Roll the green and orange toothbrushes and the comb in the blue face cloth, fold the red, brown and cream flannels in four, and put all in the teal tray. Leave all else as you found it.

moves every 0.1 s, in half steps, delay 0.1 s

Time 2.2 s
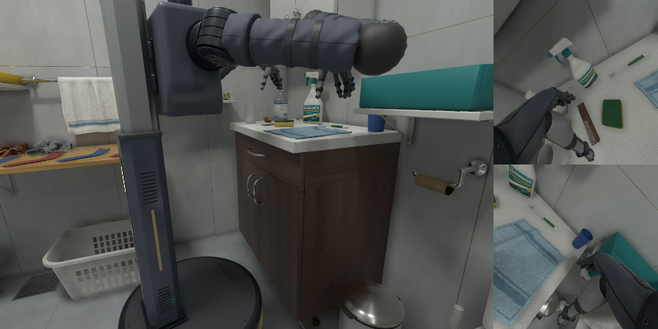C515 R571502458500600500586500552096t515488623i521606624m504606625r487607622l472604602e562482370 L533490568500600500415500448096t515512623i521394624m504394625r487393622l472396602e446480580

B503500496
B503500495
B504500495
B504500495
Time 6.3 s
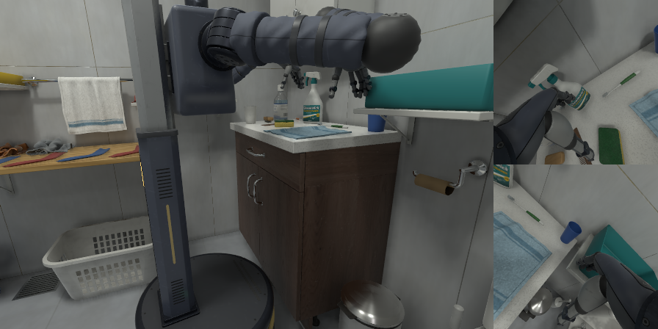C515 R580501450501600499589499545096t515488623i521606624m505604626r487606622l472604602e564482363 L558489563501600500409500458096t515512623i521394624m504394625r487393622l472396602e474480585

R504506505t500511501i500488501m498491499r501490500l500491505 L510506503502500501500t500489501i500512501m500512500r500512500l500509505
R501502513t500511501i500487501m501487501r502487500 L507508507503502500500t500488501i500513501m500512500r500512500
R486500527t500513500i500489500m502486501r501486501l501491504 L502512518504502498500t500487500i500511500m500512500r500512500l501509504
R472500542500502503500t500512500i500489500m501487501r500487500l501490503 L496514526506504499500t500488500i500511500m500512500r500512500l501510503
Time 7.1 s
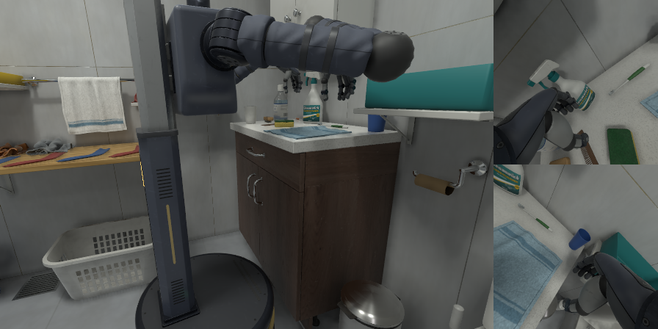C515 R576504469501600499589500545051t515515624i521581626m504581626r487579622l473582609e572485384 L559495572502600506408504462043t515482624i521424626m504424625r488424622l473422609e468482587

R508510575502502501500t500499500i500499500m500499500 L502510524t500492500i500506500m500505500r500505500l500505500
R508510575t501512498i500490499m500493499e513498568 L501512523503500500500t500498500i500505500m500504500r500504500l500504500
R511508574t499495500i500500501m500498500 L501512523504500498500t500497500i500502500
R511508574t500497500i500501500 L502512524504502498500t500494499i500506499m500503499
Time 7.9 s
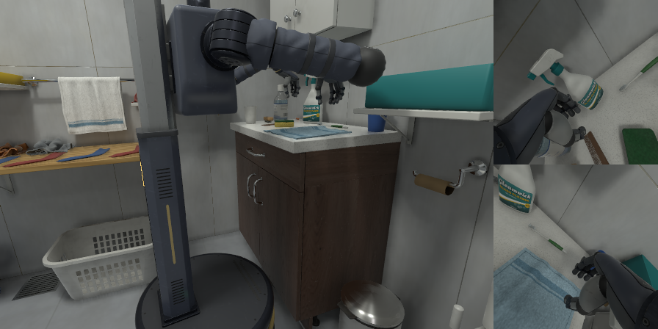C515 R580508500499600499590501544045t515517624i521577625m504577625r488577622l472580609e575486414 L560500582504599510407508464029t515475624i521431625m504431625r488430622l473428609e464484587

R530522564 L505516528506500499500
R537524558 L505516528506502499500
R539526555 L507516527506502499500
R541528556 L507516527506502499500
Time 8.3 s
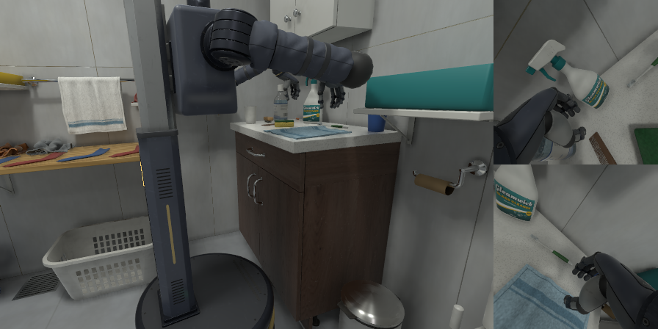C515 R588513514499600499590501544045t515517625i521577625m504577625r488577622l472580609e573486425 L562503588505599514407510465030t515476624i521431625m504431625r488430622l473428609e462485587

R542528558e488496543 L506516529506502499500
R542528558 L506518529506502499500
R541526556 L506518529506502499500
R540526554 L506516529506502499500
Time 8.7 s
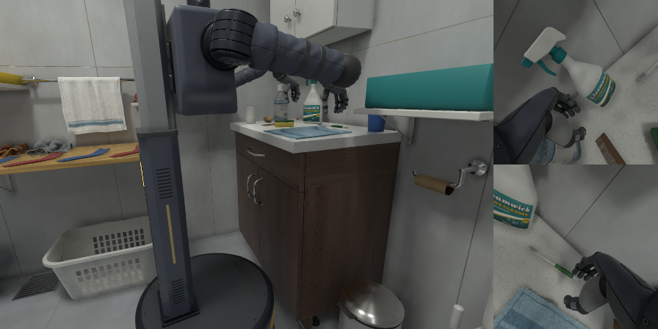C515 R598520528499600499590502544045t515517625i521577625m504577625r488577622l472580609e569485436 L563507596506598518406512467030t515476624i521431625m504431625r488430622l473428609e461486587

R538524550 L506514526506500499500
R532520541 L503512520506500499500
R522514528e487488528 L503508512
R513508517e494486515 L501504508
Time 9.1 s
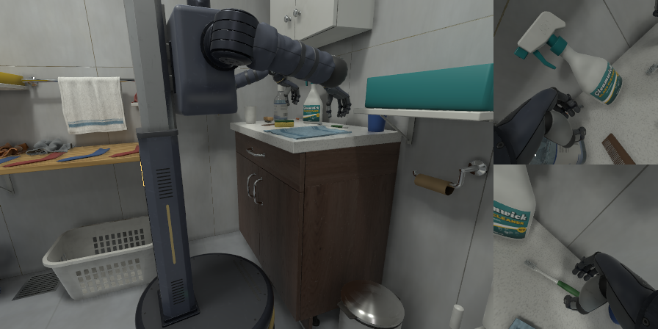C515 R603524536499600499590501544045t515517625i521577625m504577625r488577622l472580609e565484446 L564510600506598521406513468030t515476624i521431625m504431625r488430622l473428609e461487587

R508502506 L500502503
hold
hold
hold
Rt500505500i500495500m500495500r500495500l500495500
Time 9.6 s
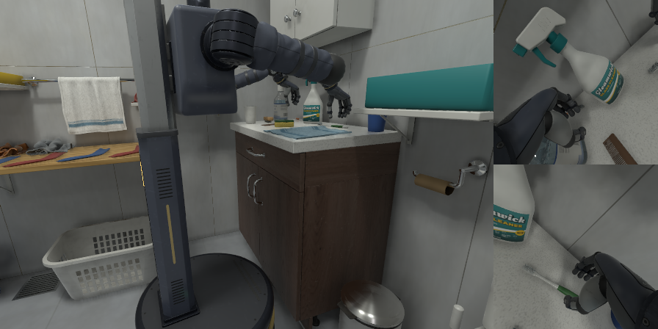C515 R604524537499600500590501544045t515517625i521576625m504577625r488577622l472580609e564483447 L564510600506598521406513468030t515476624i521431625m504431625r488430622l473428609e461487587

hold
R498502499t500505499i500498500m500499500e503494500
R498506499t501517496i500493498m500497499e504490498
R500506500t500506499i500497500m500498500l500499500e503490500
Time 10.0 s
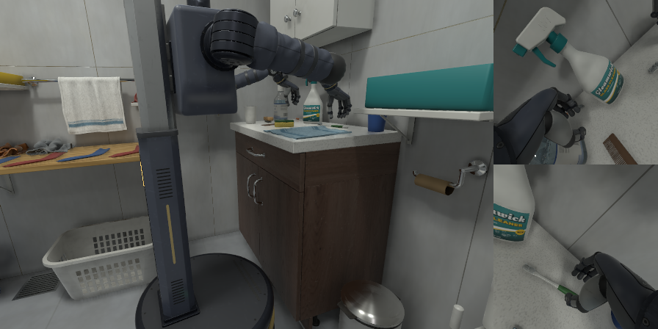C515 R604525537499600500590501544032t515525624i521571625m504573625r488572622l472575609e565482446 L564510600506598521406513468030t515476624i521431625m504431625r488430622l473428609e461487587

R497508500t501511497i500493499m500496499e502492497
R498510499t499491502i500503501m500501501e502496497
R498510499
R500510500i500505501
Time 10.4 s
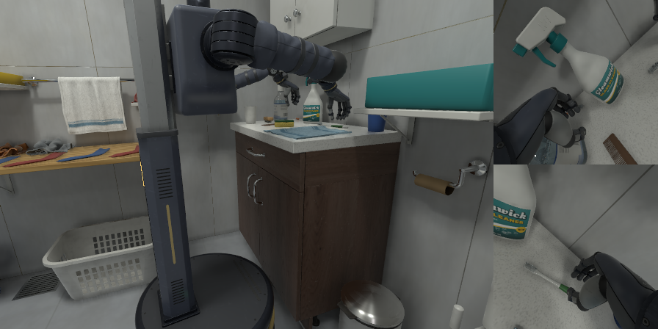C515 R604527537499600500590501544032t515524624i521571625m504572625r488572622l472574609e565481446 L564510600506598521406513468030t515476624i521431625m504431625r488430622l473428609e461487587

R500512500
R497512500
R497510500
R498510499
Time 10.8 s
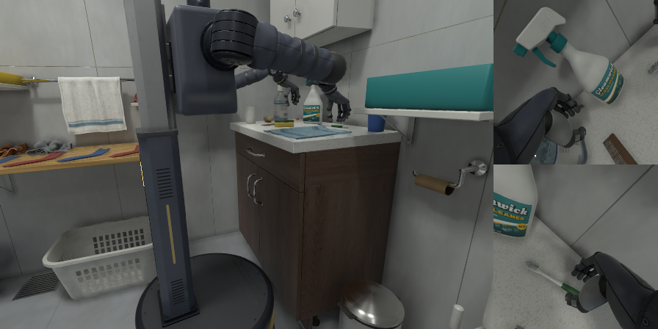C515 R604530537499600500590501544035t515522624i521572625m504572625r488572622l472574609e565482446 L564510600506598521406513468030t515476624i521431625m504431625r488430622l473428609e461487587

R498510499501502498500
R498510499
R498510499498500499500
R498510499
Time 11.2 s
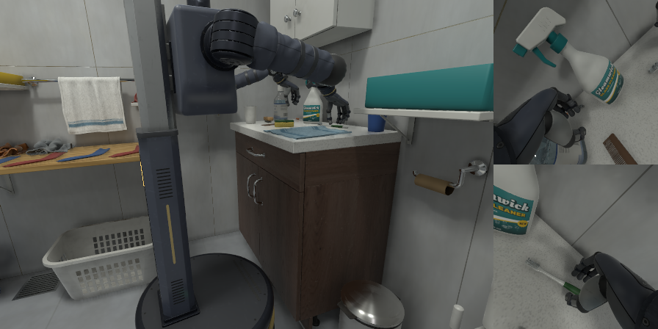C515 R603532536500600500590500543035t515522624i521572625m504572625r488572622l472574609e565484446 L564510600506598521406513468030t515476624i521431625m504431625r488430622l473428609e461487587

R498510499
R500510500
R500510500
R498508499
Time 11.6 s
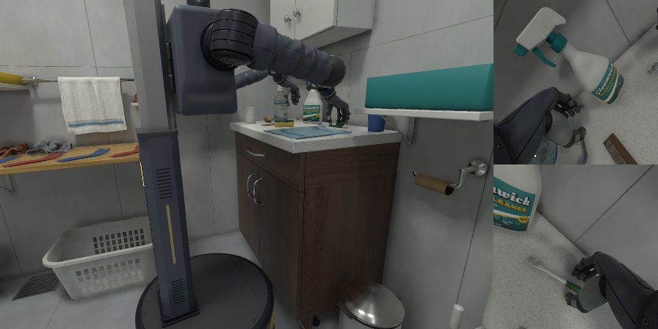C515 R603534536500600500590500543035t515522624i521572625m504572625r488572622l472574609e564485446 L564510600506598521406513468030t515476624i521431625m504431625r488430622l473428609e461487587

R498506499
hold
hold
Rt500505500i500495500m500495500r500495500l500495500
hold
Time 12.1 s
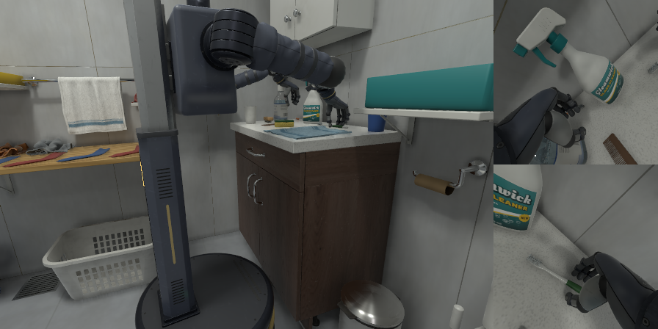C515 R603534536500600500590500543034t515523624i521571626m504571626r488571622l472573609e564485446 L564510600506598521406513468030t515476624i521431625m504431625r488430622l473428609e461487587

Ri500494500m500494500r500495500l500495500
Rt500505500i500494500m500494500r500495500l500495500
Rt500505500i500495500m500495500r500495500l500495500
Rt500505500i500494500m500494500r500495500l500495500
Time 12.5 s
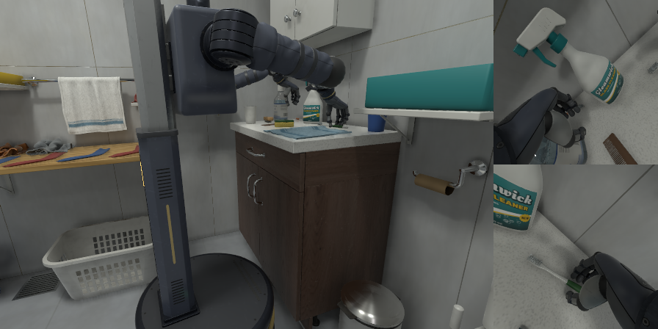C515 R603534536500600500590500543021t514527625i521563626m504563626r488564622l472566609e564485446 L564510600506598521406513468030t515476624i521431625m504431625r488430622l473428609e461487587

Rt500506500i500494500m500494500r500495500l500495500
Rt501507500i500494500m500494500r500495500l500495500
Rt501508500i500494500m500494500r500495500l500495500
Rt501508499i500494499m500494499r500495500l500495500
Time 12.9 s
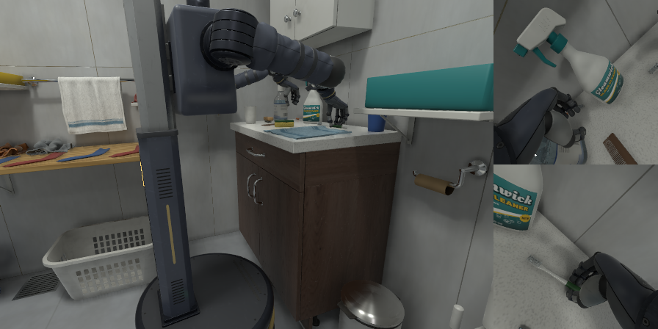C515 R603534536500600500590500543010t515531626i521556626m504556626r488557622l472559609e564485446 L564510600506598521406513468030t515476624i521431625m504431625r488430622l473428609e461487587

Ri500494500m500499500r500495500l501495500
Rt501509498i500498499m500498499r500493500l501493500
Rt501514496i500495498m500497498
Rt501516495i499495497m500496498r500498499
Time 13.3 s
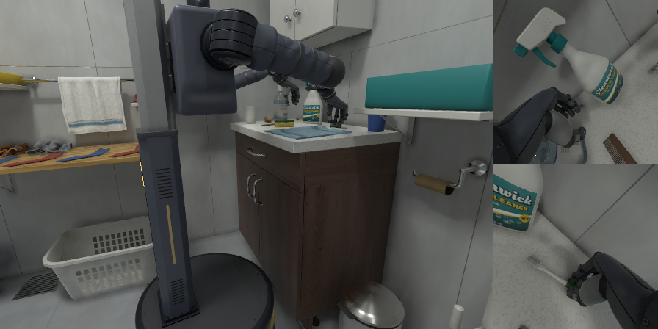C515 R603534536500600500590500543008t515532625i521554626m504555626r487553623l473552609e564485446 L564510600506598521406513468030t515476624i521431625m504431625r488430622l473428609e461487587

Rt501511497i499497499m500498499r500497499
Ri499496498
R500506500i500496498r501498499
Rr501497499
hold
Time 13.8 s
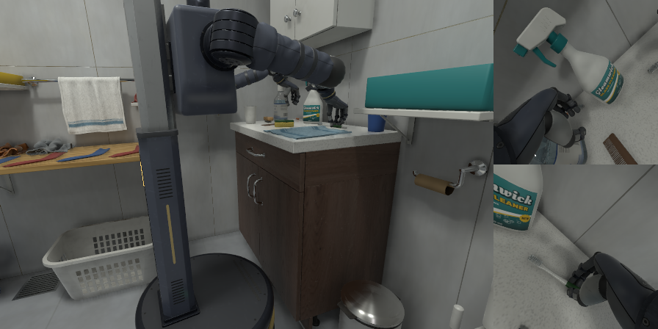C515 R603534536500600500590500544008t515533625i521555625m504556626r487553622l473552609e564485446 L564510600506598521406513468030t515476624i521431625m504431625r488430622l473428609e461487587

hold
R498498499
R498488496502500501500
R496474495502496501500
R493464493500492500500t499504499m500498499l500499500
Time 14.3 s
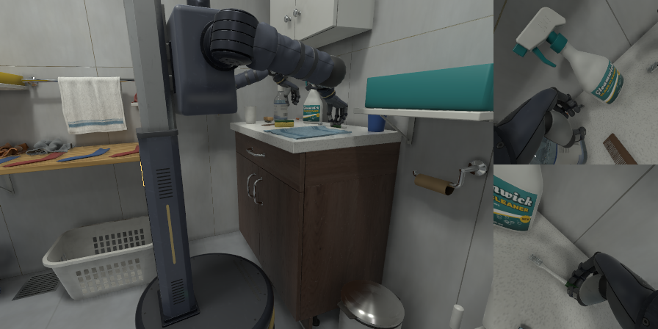C515 R603532536500600500590500544000t516539623i521552624m504554625r488551622l473552609e565484445 L564510600506598521406513468030t515476624i521431625m504431625r488430622l473428609e461487587

R487464488500486500500t500504499i500498500m500498500l500501500
R481474486500478500500t501505498i500497499m500498499e519486467
R485486487500480500500t500501501i500498501m500497501r500501500
R493494493m500498501
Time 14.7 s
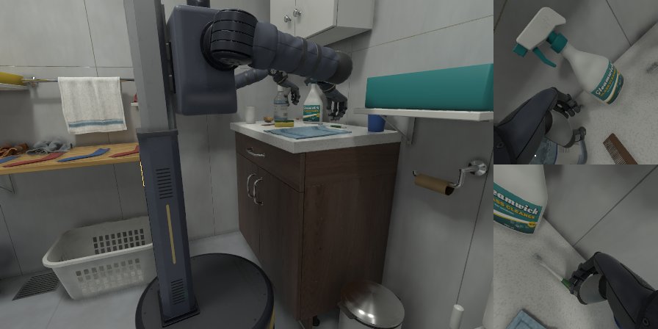C515 R599526534500600500584500555000t515542623i521552625m504552624r488550622l473552609e569481439 L564510600506598521406513468030t515476624i521431625m504431625r488430622l473428609e461487587

Rt500501501
Ri500497499m500499499 L500500500
Rt501507498i500495498m500498499
Rt501503499i500502500m500497498r500499500
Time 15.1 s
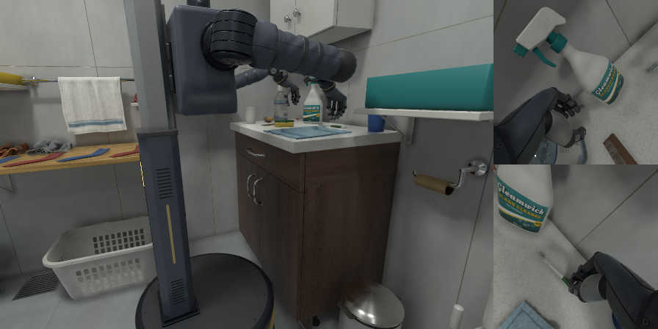C515 R599526533500600500582500557000t515540625i521551626m504550625r488551622l473552609e569482438 L564510600506598521406513468030t515476624i521431625m504431625r488430622l473428609e461487587

Rt500487503i501519504m501491488r501493494l501498498
Rt500470503i500535503m502488469r503484476l507488489
Rt498455500i497541500m502493460r503486457l509482469
Rt501464498i496534496m501503465r501497455l505489458
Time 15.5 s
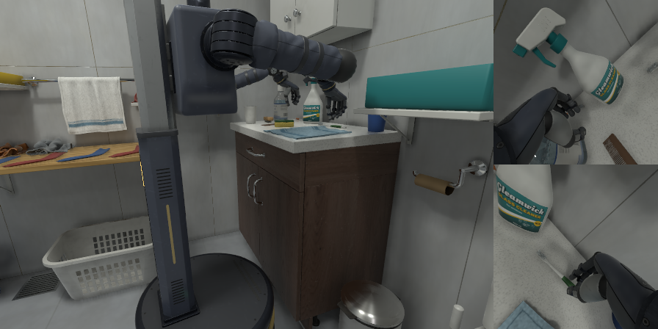C515 R599526533500600500582500557020t515522628i522576629m505538602r490538605l478544602e569482438 L564510600506598521406513468030t515476624i521431625m504431625r488430622l473428609e461487587

Rt501474495i495522495r500504473l500499467
Rt501487497i496512496r499503491l499503483
Rm500501497r500500498
Rr500500499l500500498
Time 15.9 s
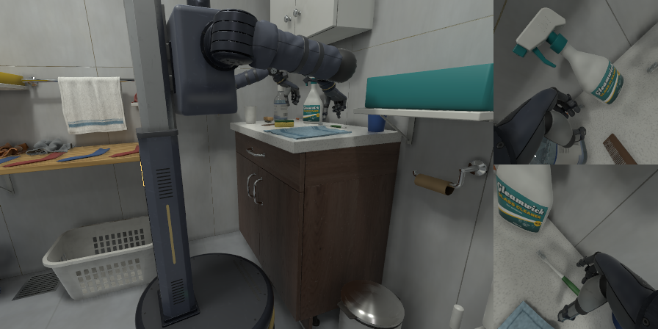C515 R599526533500600500582500557070t515489623i516604624m506543576r490538569l480538563e569482438 L564510600506598521406513468030t515476624i521431625m504431625r488430622l473428609e461487587

hold
Rr500501499
Rl500501499
hold
Rr500501499
Rl500501499
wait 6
Rt500505501i500496501
R500502500500502500500t500515501i500484501
R502504501500504500500t500516499i500483497
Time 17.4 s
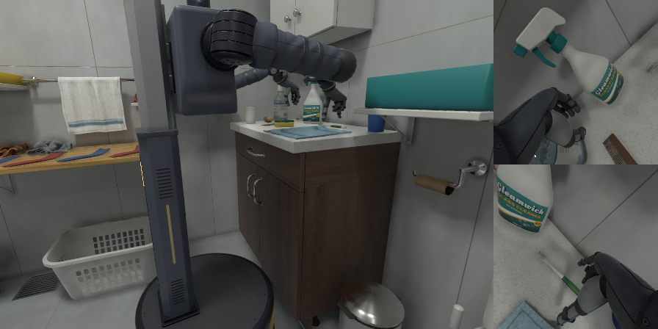C515 R599526533500600500583500556062t516494624i515599625m506543574r491540566l479539560e569482438 L564510600506598521406513468030t515476624i521431625m504431625r488430622l473428609e461487587

R504506501500506500500t500513496i500486493
R504508501500506500500t500510489i501487483
R503510502500506500500t500511484i501489486
R503510502500508500500t500510487i501490491
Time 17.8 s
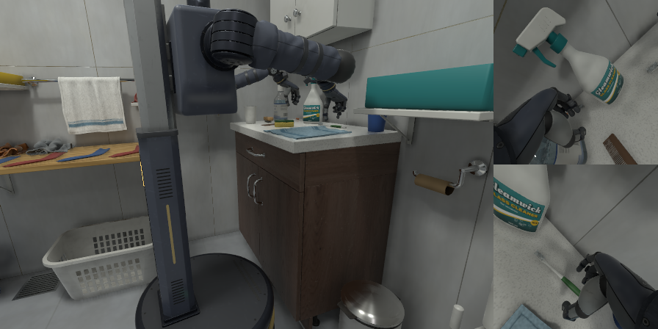C515 R600527533500600500585500553037t516510617i516579613m506543574r491540566l479539560e568482440 L564510600506598521406513468030t515476624i521431625m504431625r488430622l473428609e461487587

R504508501500508500500t501513492i501491498
R504508501500508500500t501510498i500495500
R506510502500508500500t500504499i500496500
R506510502500508500500
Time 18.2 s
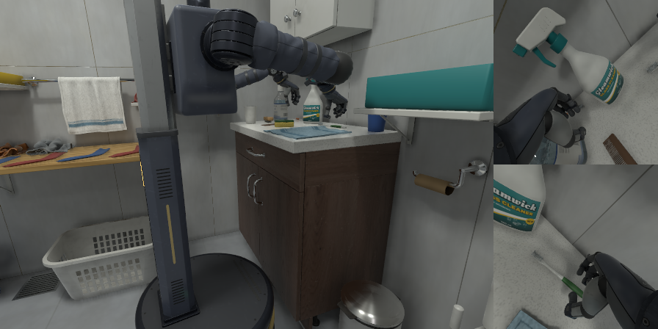C515 R601529534500600500588500547018t517523607i517570608m506543574r491540566l479539560e567483442 L564510600506598521406513468030t515476624i521431625m504431625r488430622l473428609e461487587

R504508501500508500500t500499500
R504508501500508500500t500501500
R504508501500508500500t501500500
R504508501500508500500t500502499i500497499r499501499l500500499
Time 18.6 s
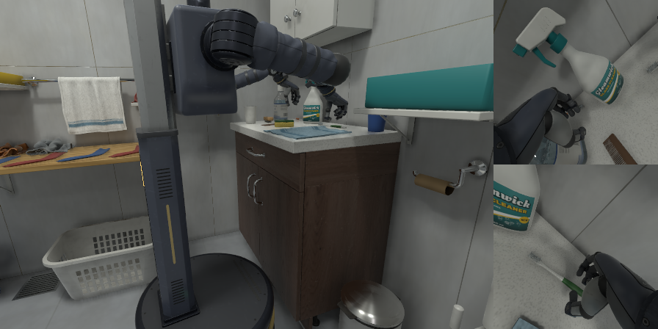C515 R602531534500600500591500542018t516523606i517569608m506543574r491540566l479539560e566484444 L564510600506598521406513468030t515476624i521431625m504431625r488430622l473428609e461487587

R503508502498506499500t500502500i500499500r499501500l500499500
R502504501498504499500t500503499i500497499r500500499l500500499
R503502500t500501500i500501500r500500501l500500501
R503500500501502498500r501500500
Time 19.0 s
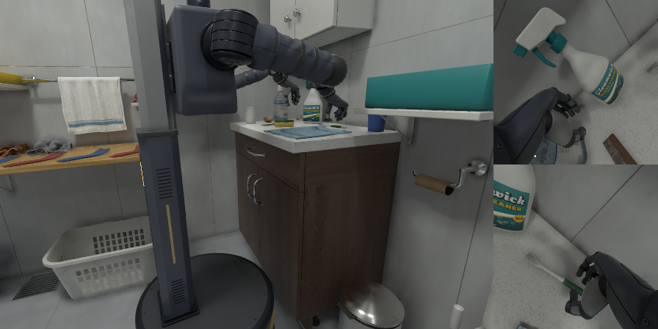C515 R603533534500600499592500538014t517526606i517567607m506543574r490540566l479539559e565484445 L564510600506598521406513468030t515476624i521431625m504431625r488430622l473428609e461487587

R500500500r500500501
hold
Rr499500500l500500499
hold
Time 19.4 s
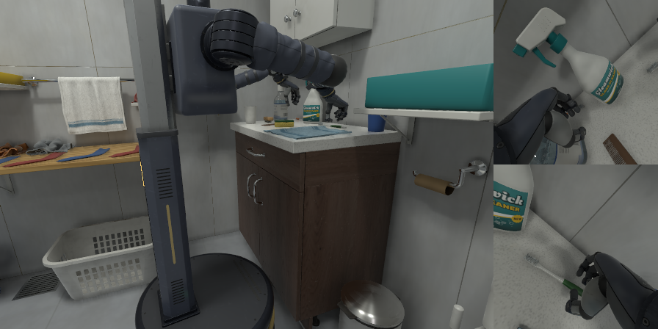C515 R603533535501600500593499538015t517526606i517568607m506543574r490540566l478539559e565484445 L564510600506598521406513468030t515476624i521431625m504431625r488430622l473428609e461487587

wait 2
R500502500
R500504500
R500506500
R500508500
R500510500
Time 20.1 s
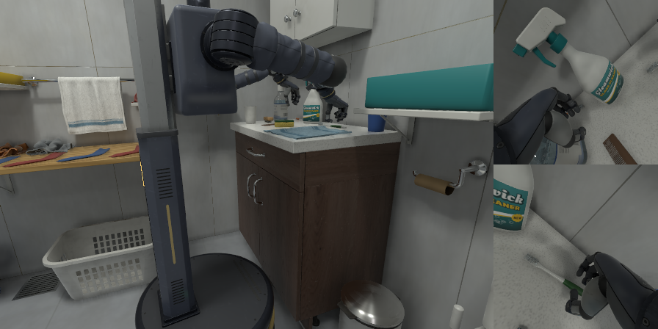C515 R603534535501600500593499538015t517526606i517568607m506543574r490540566l478539559e565485445 L564510600506598521406513468030t515476624i521431625m504431625r488430622l473428609e461487587

R501510498500500503500
R501512498
R500510500
R500508500
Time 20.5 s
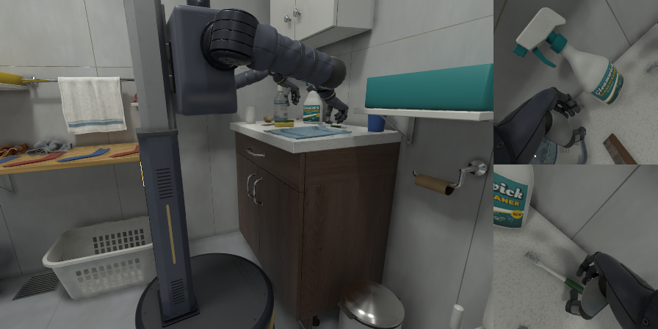C515 R603536534499600500593501538015t517526606i517568607m506543574r490540566l478539559e565486445 L564510600506598521406513468030t515476624i521431625m504431625r488430622l473428609e461487587

R500506500
hold
R500502500
hold
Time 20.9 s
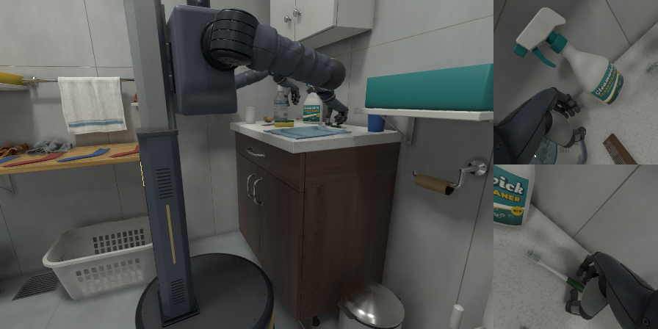C515 R603537535499600500593501538015t517526606i517568607m506543574r490540566l478539559e564487445 L564510600506598521406513468030t515476624i521431625m504431625r488430622l473428609e461487587

hold
hold
R498500499
hold
hold
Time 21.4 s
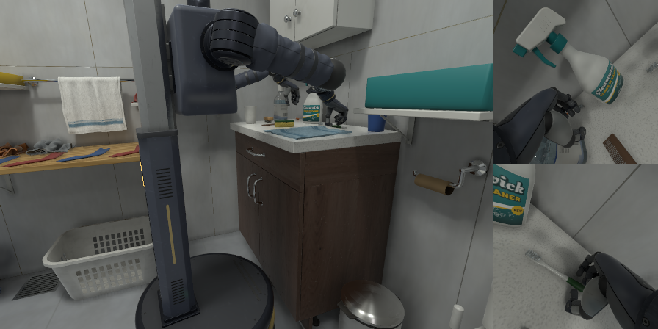C515 R603538534499600500593500538015t517526606i517568607m506543574r490540566l478539559e564487445 L564510600506598521406513468030t515476624i521431625m504431625r488430622l473428609e461487587

hold
R500502500
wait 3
Rt501504500i501496500
hold
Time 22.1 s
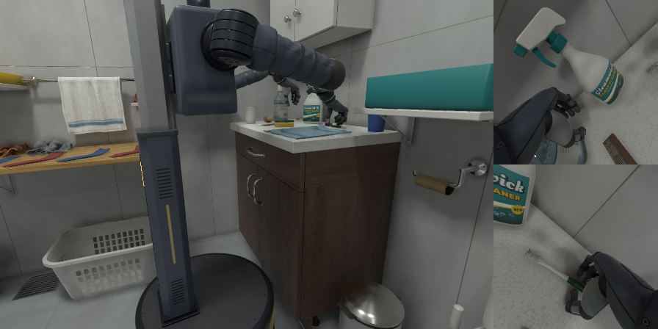C515 R603538535499600500593501538013t517527606i518566607m506543574r490540566l478539559e564487445 L564510600506598521406513468030t515476624i521431625m504431625r488430622l473428609e461487587

Ri500496500
Rt500503500i500496500
Ri500496500
Rt500502500i500496500
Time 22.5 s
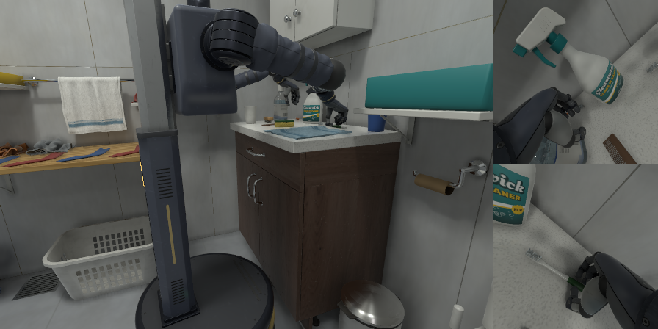C515 R603538535499600500593501538007t517531606i518562607m506543574r490540566l478539559e564487445 L564510600506598521406513468030t515476624i521431625m504431625r488430622l473428609e461487587

Rt500502500i500495500
Rt500503500
Rt500503500i501495500
Rt500503500i500495500
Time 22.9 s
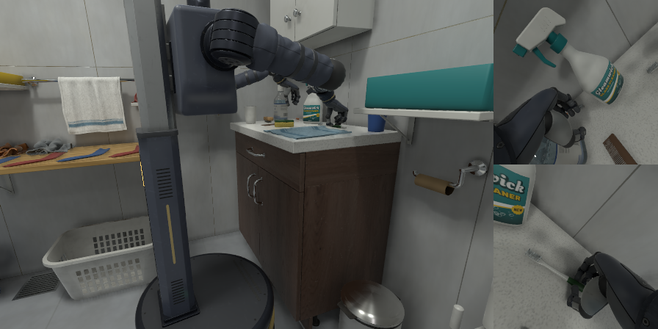C515 R603538535499600500593500538002t517533607i518558608m506543574r490540566l478539559e564487445 L564510600506598521406513468030t515476624i521431625m504431625r488430622l473428609e461487587

Rt500500499i500499499
Rt501502498i501497497m500501498r500500498l501500498
R501502498t501503497m500500497r500500497
Rt501504498i501496498m500500497l501500497
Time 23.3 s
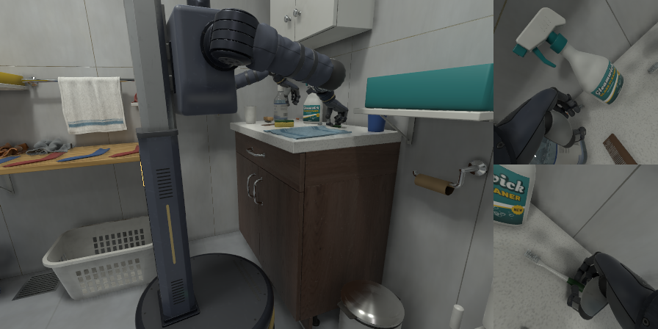C515 R603538534499600500593501538002t518534606i519558608m506543572r490540564l479539558e564487445 L564510600506598521406513468030t515476624i521431625m504431625r488430622l473428609e461487587

Rm500500497r500500497
R500502500m500500497r500500497l500500498
Rm500500497r500500497l500500498
Rm500500497r500500497l500501498
